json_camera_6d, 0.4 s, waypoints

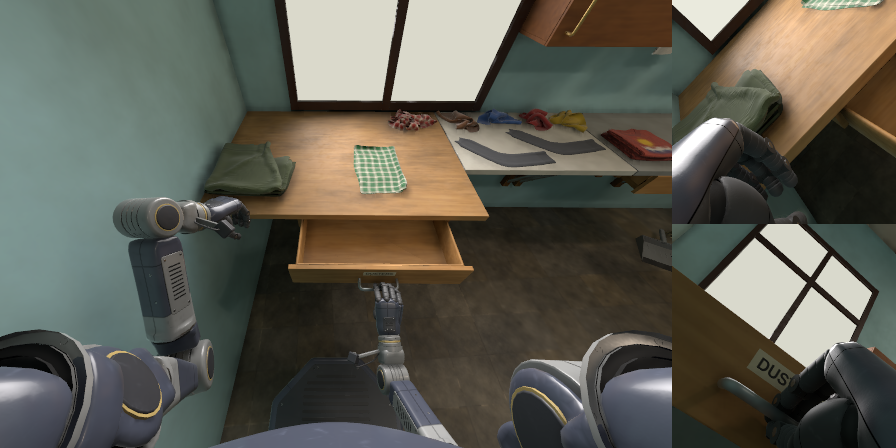R 132 202 707, 0 -50 87, -1 -87 -50, 0, tips 16 42 123, 22 52 126, 4 50 124, -13 52 121, -27 56 110. L -252 14 592, 2 55 84, -26 81 -52, 21, tips 15 -29 124, 21 -65 126, 4 -65 125, -12 -65 121, -28 -67 109. Base. Head 0 52. Camera 1347, 0 -61 -79
{"right": {"position": [0.132, 0.202, 0.707], "rotation": [-1.000, 0.011, 0.007, -0.013, -0.868, -0.497], "gripper": 0.000, "thumb": [0.016, 0.042, 0.123], "index": [0.022, 0.052, 0.126], "middle": [0.004, 0.050, 0.124], "ring": [-0.013, 0.052, 0.121], "little": [-0.027, 0.056, 0.110]}, "left": {"position": [-0.252, 0.014, 0.592], "rotation": [0.966, 0.204, -0.159, -0.257, 0.812, -0.524], "gripper": 0.021, "thumb": [0.015, -0.029, 0.124], "index": [0.021, -0.065, 0.126], "middle": [0.004, -0.065, 0.125], "ring": [-0.012, -0.065, 0.121], "little": [-0.028, -0.067, 0.109]}, "base": [0.000, 0.000, 0.000], "head": [0.001, 0.906]}

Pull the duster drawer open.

{"right": {"position": [0.133, 0.232, 0.683], "rotation": [-1.000, 0.003, 0.000, -0.003, -0.867, -0.498], "gripper": 0.000, "thumb": [0.021, 0.074, 0.106], "index": [0.019, 0.030, 0.115], "middle": [0.004, 0.048, 0.122], "ring": [-0.012, 0.045, 0.118], "little": [-0.027, 0.050, 0.108]}, "left": {"position": [-0.252, 0.014, 0.592], "rotation": [0.966, 0.204, -0.158, -0.257, 0.812, -0.524], "gripper": 0.021, "thumb": [0.015, -0.029, 0.124], "index": [0.021, -0.065, 0.126], "middle": [0.004, -0.065, 0.125], "ring": [-0.012, -0.065, 0.121], "little": [-0.028, -0.067, 0.110]}, "base": [0.000, 0.000, 0.000], "head": [0.002, 0.906]}
